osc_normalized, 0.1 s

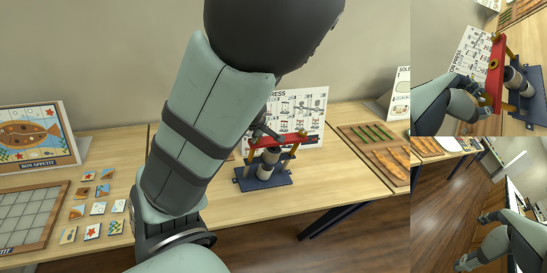R 444 -221 1182, 0 0 -100, 91 -42 0, 81, tips 13 -8 103, 20 86 105, 5 88 106, -9 34 55. L 411 371 1118, 0 0 -100, -84 -54 0, 21, tips 13 -20 104, 20 -55 105, 5 -53 105, -9 -34 54. Base. Head 65 46. Camera 88 73 1552, 29 63 -72, 91 -42 0

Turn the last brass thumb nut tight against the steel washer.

[-0.001, 0.004, 0.001, 0.000, 0.000, 0.000, -1.00, 0.000, 0.000, 0.000, 0.000, 0.000, 0.000, 0.000, 0.000, 0.000, 0.000, 0.000, 0.000, -0.002, 0.000, -0.001, 0.000, 0.001, -0.273, 0.87, 0.000, 0.000, 0.000, -0.002, 0.015, -0.003, 0.002, 0.010, -0.003, 0.000, 0.000, 0.000, 0.000, 0.000, 0.000, 0.000, 0.000]
